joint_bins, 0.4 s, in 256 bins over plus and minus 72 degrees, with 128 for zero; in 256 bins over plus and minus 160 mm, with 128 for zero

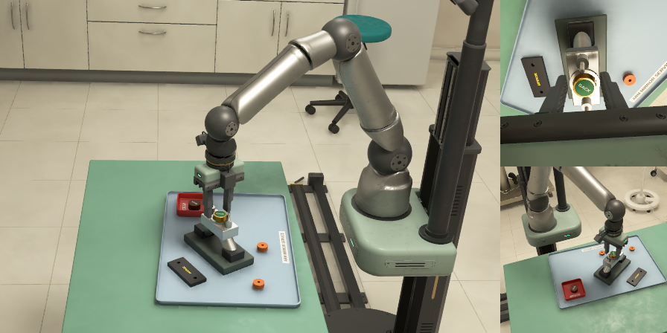R joints -13 25 16 95 -8 61 -89, 511 225 123, 0 0 -100, -86 -51 0, 44. Torso joints 367. Camera 662 1833 1106, -12 -87 -47, -99 10 6

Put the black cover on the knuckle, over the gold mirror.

121 126 127 113 119 146 135 115 128
